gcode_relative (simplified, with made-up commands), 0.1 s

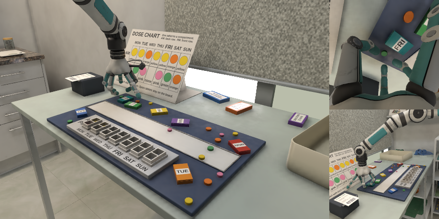R 662 392 37, 1 0 -100, -97 24 -1, 41, tips 0 -28 133, 112 -36 129, 17 23 133, -16 23 132, -113 -37 129. Base. Camera 151 -470 383, 61 69 -40, 75 -66 -1

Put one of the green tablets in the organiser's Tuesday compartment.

G91 G1 X-0.1 Y0.2 Z-0.6 A0.0 B0.0 C0.0 S40.6
M100 (thumb) 0.0 1.0 -0.2
